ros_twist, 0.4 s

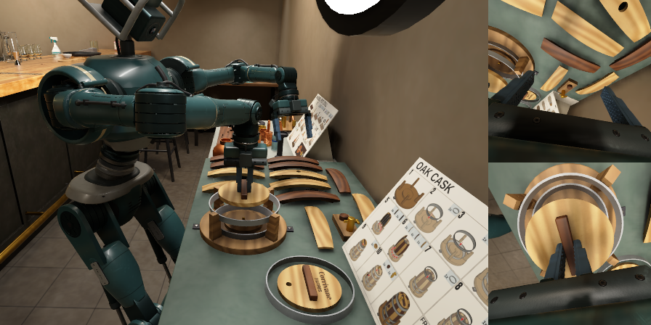R 394 -9 134, 0 0 -100, 92 39 0, 15. L 445 305 204, 30 -30 -90, 71 71 0, 110. Base. Camera 705 -790 531, -35 87 -36, 92 38 4

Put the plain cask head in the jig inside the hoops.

right_twist: {linear: {x: -0.002, y: 0.005, z: -0.002}, angular: {x: 0.00, y: 0.00, z: 0.00}}
right_gripper: {position: 0.000}
left_twist: {linear: {x: 0.000, y: 0.000, z: 0.000}, angular: {x: 0.00, y: 0.00, z: 0.00}}
left_gripper: {position: 0.110}
cmd_vel: {linear: {x: 0.000, y: 0.000}, angular: {z: 0.000}}
